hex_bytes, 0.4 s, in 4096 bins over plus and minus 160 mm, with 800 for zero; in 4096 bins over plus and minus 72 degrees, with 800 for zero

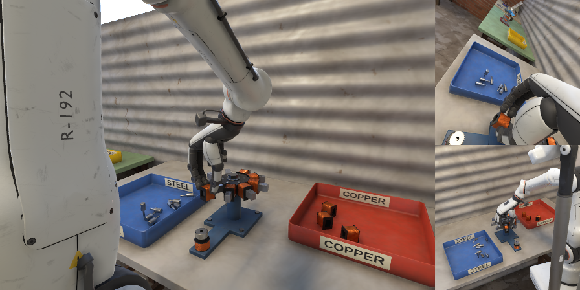R -35 268 622, 0 100 0, -61 0 79, 30, tips 22 41 176, 34 92 178, 9 92 178, -14 57 94, -30 55 85. Base. Camera 414, -1 24 97, 100 3 0

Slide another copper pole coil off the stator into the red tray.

8097FE7FF800800800EB58068737E37F47C97F07F27C47E68018007D18088047DD800800800
